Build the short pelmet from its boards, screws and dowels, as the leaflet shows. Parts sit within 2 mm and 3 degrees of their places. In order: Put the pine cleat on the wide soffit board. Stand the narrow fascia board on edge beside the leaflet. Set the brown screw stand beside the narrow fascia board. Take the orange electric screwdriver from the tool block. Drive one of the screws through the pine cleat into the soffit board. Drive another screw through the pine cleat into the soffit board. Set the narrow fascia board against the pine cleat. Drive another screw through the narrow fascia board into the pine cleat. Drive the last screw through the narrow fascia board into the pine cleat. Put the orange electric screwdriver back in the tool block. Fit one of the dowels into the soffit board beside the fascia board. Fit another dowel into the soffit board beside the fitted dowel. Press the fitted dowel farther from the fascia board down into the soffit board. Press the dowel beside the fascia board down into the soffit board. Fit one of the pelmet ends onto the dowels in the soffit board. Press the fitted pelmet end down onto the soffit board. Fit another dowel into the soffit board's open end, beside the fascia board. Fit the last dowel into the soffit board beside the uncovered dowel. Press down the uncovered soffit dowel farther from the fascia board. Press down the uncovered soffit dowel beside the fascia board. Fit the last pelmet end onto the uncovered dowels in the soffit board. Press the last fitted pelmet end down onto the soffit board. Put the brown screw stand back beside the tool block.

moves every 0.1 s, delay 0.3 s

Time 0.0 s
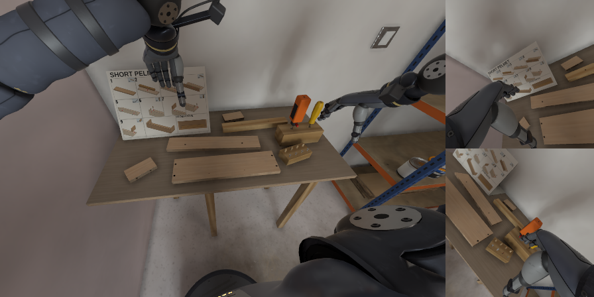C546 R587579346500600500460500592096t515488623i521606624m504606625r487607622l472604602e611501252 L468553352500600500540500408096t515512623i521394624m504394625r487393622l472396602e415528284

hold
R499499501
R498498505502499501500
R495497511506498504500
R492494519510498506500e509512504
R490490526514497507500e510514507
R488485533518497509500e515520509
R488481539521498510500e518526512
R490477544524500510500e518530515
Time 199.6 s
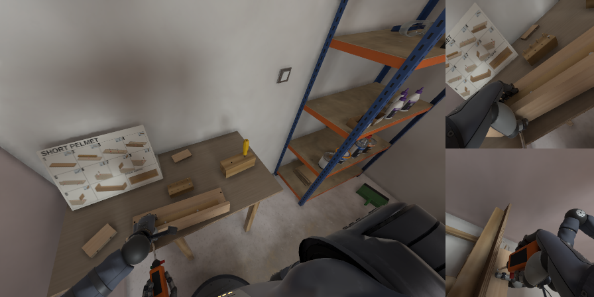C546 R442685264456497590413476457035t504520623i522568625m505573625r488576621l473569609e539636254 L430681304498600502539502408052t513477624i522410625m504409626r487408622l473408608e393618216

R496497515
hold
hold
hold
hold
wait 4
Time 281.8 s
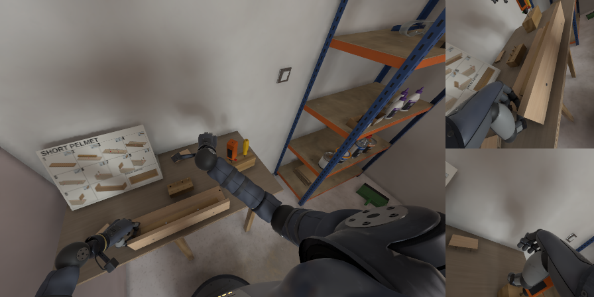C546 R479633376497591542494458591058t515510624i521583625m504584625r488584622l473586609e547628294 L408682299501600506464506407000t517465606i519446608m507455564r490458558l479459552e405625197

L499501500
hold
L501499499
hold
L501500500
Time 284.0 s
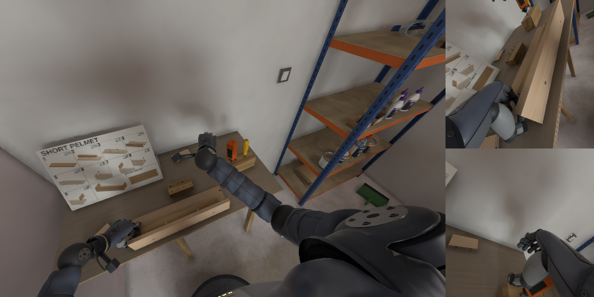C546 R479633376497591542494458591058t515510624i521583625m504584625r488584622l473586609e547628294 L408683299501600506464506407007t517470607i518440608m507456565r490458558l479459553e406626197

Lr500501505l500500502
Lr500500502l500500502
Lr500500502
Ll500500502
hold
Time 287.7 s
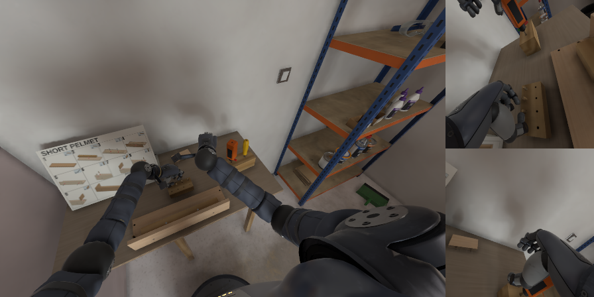C546 R479633376497591542494458591058t515510624i521583625m504584625r488584622l473586609e547628294 L440677359500600500436500423009t517470606i518436608m507456574r490459566l479461560e424613266

L500504500
hold
L499500500
hold
Lt500496500i500504500
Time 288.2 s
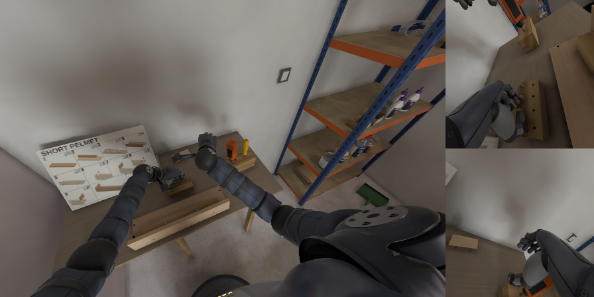C546 R479633376497591542494458591058t515510624i521583625m504584625r488584622l473586609e547628294 L440681359500600500436500423009t517470606i518436608m507456574r490459566l479461560e425612267

Lt500495500i500505500
Li500505500
Li501505500
Li501505500
Lt500499500i501505500
Lt500498500i500505500
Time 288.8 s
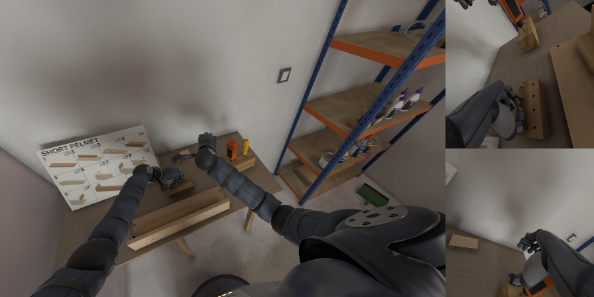C546 R479633376497591542494458591058t515510624i521583625m504584625r488584622l473586609e547628294 L440681359500600500436500423002t517466607i518441608m507456574r490459566l479461560e425612267

Lt500501499i500501499
Lt501498498i501502498m500500498r500500498l500499498
Lt501497497i501503497m500500497r500500497l500500497
Lt501496498
Li500504499m500500497r500500497l501500497
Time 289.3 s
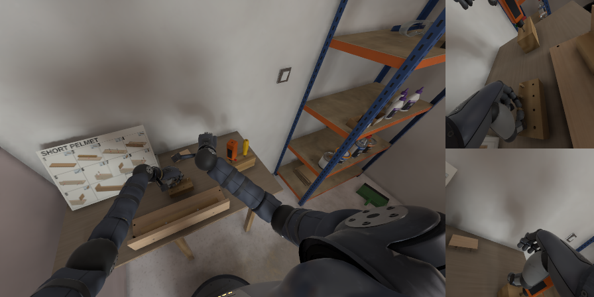C546 R479633376497591542494458591058t515510624i521583625m504584625r488584622l473586609e547628294 L440681359500600500436500423000t517466606i519445608m507456574r490459566l479461560e425612267

Lm500500497r500500497
Lm500500497l501499498
Lm500500497r500500497l500500498
L500499500
L500496500m500500497r499499498l500499498
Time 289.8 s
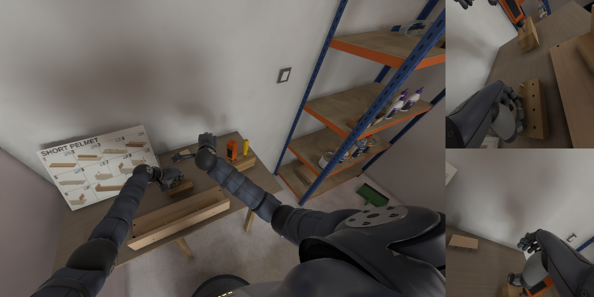C546 R479633376497591542494458591058t515510624i521583625m504584625r488584622l473586609e547628294 L440681359500600500436500423000t518465606i519446608m507456569r491460561l479461555e425612267

L500493500
L500492499
L500491499m500499498r500499499l500499499
L500487500
L499483498
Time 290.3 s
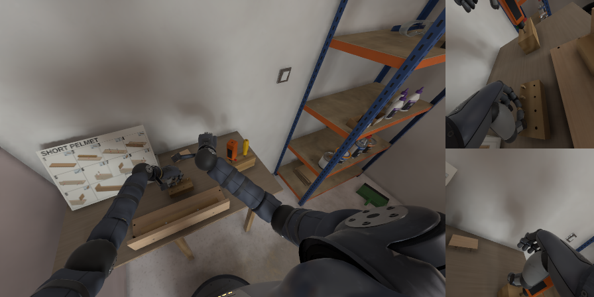C546 R479634376497591542494458591058t515510624i521583625m504584625r488584622l473586609e547628294 L440678359500600500436500423000t518465606i519446608m507456566r490459559l479459553e424613266

L491484489500501499500
L482489477500502499500
L474494468501502499500
L470498463501502499500
L469501461501503499500
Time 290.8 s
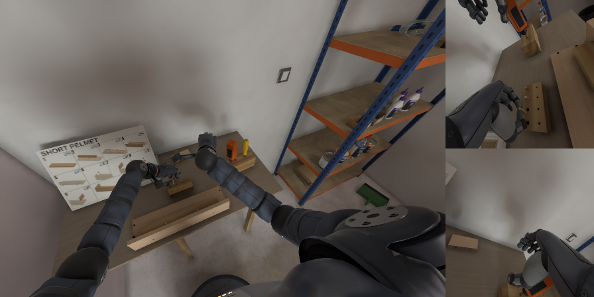C546 R479634376497591542494458591058t515510624i521583625m504584625r488584622l473586609e547628294 L435670353500600501435501424000t518465606i519446608m507455564r490458558l479459552e418616259

L469501461501503498500
L469501462501503498500
L470501462501503499500
L470501461500503499500
L469501462500503499500
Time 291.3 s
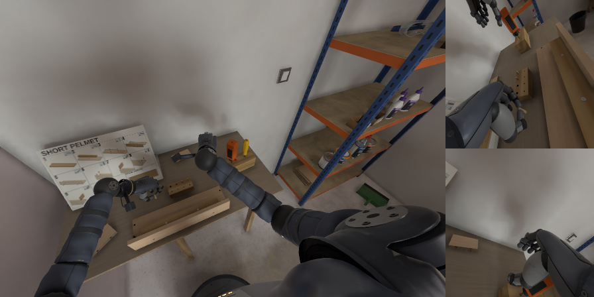C546 R479634376497591542494458591058t515510624i521583625m504584625r488584622l473586609e547628294 L419670334503600503432504427000t518465606i519446608m507455564r490458558l479459552e405621238

L471506465501502499500
L476512470501502499500
L487516483
L496518495
L501513500
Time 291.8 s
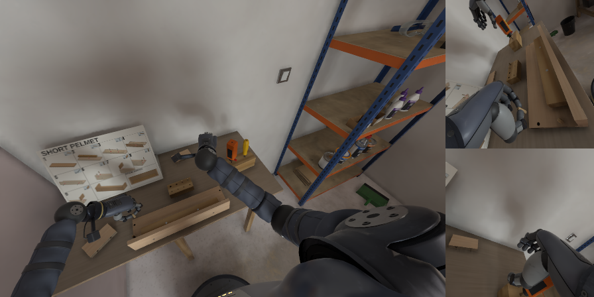C546 R479633376497591542494458591058t515510624i521583625m504584625r488584622l473586609e547628294 L404673314504600505428507431000t518465606i519446608m507455564r490458558l479459552e397621221

hold
hold
hold
L500503500500500499500t500497499i501504497r500499499
L500507500500500498500
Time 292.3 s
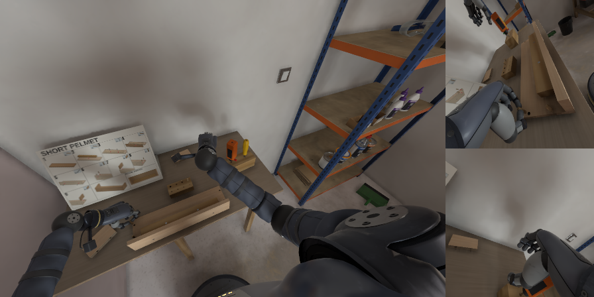C546 R479634376497591542494458591058t515510624i521583625m504584625r488584622l473586609e547628294 L403678313505600505428507431000t518465606i519446608m507455564r490458558l479459552e398622220

L500508500
L500507500499500499500
L501505500
L500503500
hold
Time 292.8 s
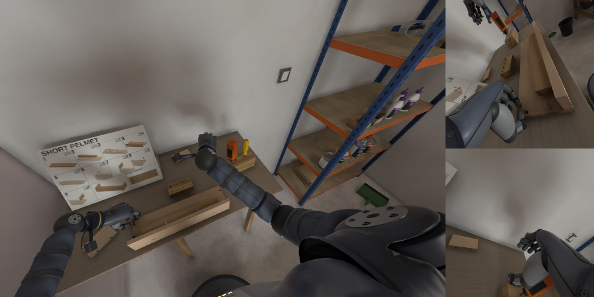C546 R479634376497591542494458591058t515510624i521583625m504584625r488584622l473586609e547628294 L403682312507600504428508431000t518465606i519447607m507455564r490457557l479459552e399622221

L500501501
L500501500
L500500498
hold
L501500499
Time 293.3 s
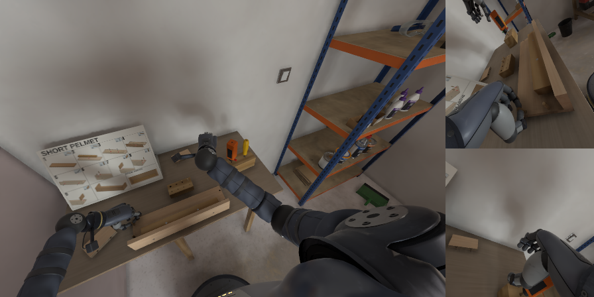C546 R479633376497591542494458591058t515510624i521583625m504584625r488584622l473586609e547628294 L403683313507600504428508431000t518465606i519447607m507455564r490457557l479459552e399622222

L501500501
L501500502
L500500501
hold
L499501499
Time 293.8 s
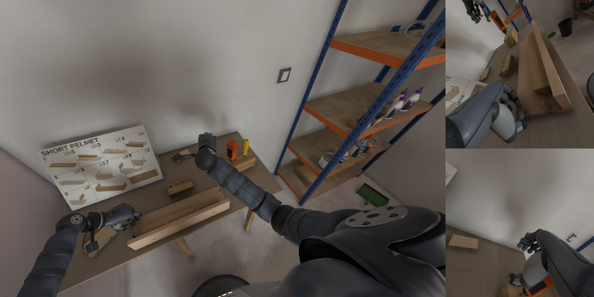C546 R479633376497591542494458591058t515510624i521583625m504584625r488584622l473586609e547628294 L403683313507600504428508431000t518465606i519447607m507455564r490457557l479459552e399622222

L499502499
hold
L500501500
hold
hold
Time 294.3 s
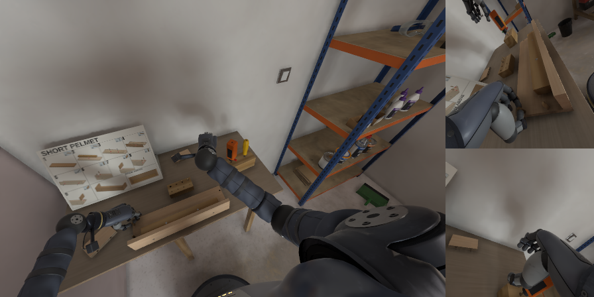C546 R479633376497591542494458591058t515510624i521583625m504584625r488584622l473586609e547628294 L403683313507600504428508431000t518465606i519447607m507455564r490457557l479459552e399622222

Lt500498499i500502499
Lt500500501i500501500
Lt500502500i500499500
Lt500503501i500497500
Lt500504500i500496500
Lt500505500i499491500m500501503r500500502l500501502
Lt500502500i499493500m500501505r500502504l500502503
Lm500500506r500501504l501502503
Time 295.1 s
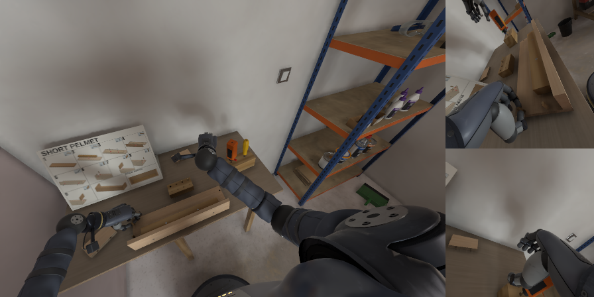C546 R479634376497591542494458591058t515510624i521583625m504584625r488584622l473586609e547628294 L403683312507600504428508431003t518467606i519444607m507455564r490457557l479459552e399622222

Lm499500506r500502506l501502503
L500500500m499500505l501501503
Ll500500502
Lm500500502r500500502l500500502
hold
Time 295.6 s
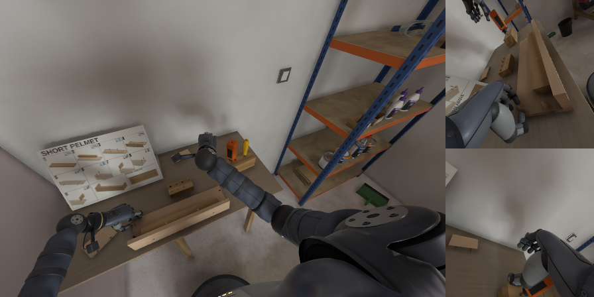C546 R479633376497591542494458591058t515510624i521583625m504584625r488584622l473586609e547628294 L403683313507600504428508431009t518470606i518437607m506456571r490459563l479461556e399622222

Ll500500502
hold
L500497500
L500492500
L500485499
L500480499
L500478500
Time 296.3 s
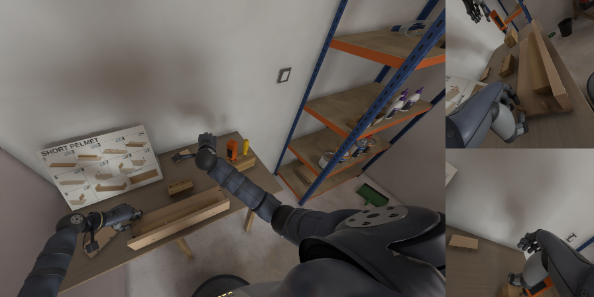C546 R479634376497591542494458591058t515510624i521583625m504584625r488584622l473586609e547628294 L403682313507600504428508431009t518470606i518436607m506456574r490460566l479461560e399622222

L500479500
L500485500
hold
L500499500
hold
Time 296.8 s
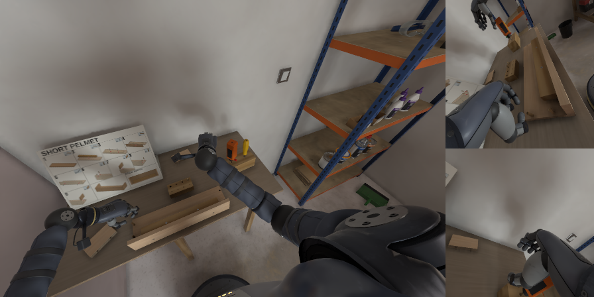C546 R479633376497591542494458591058t515510624i521583625m504584625r488584622l473586609e547628294 L403671312507600504428508431009t518470606i518436607m506456574r490460566l479461560e396620220

hold
Lt504498501i499497503m500500501
Lt524486502i498478509m500500514r500501505l500500501
Lt542469495i498450507m498471546r498491535l500500514
Lt543452482i506432492m497418545r493449554l492478540
Lt523445470i509447485m499398516r492405532l483435537
Lt496451469i508473485m501421487r494404498l481423515
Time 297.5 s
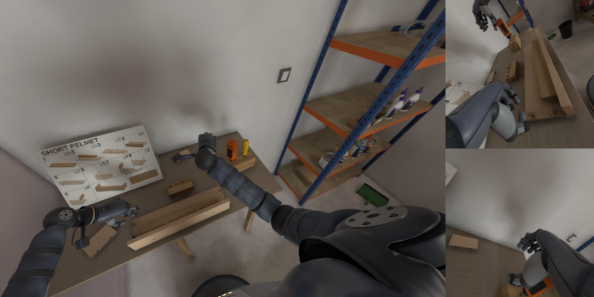C546 R479633376497591542494458591058t515510624i521583625m504584625r488584622l473586609e547628294 L403671312507600504428508431009t540459609i516414617m506455592r490461575l479462563e396620220

Lt488471480i506491492r498441477l487437487
Lt492490492i502500500m500492494l496473484
Lt497507506i495522517m499521513r500503502l499493494
Lt495522513i491556527m499569515r502548519l502518511
Lt484536513i492579521m501597482r506589499l511561511
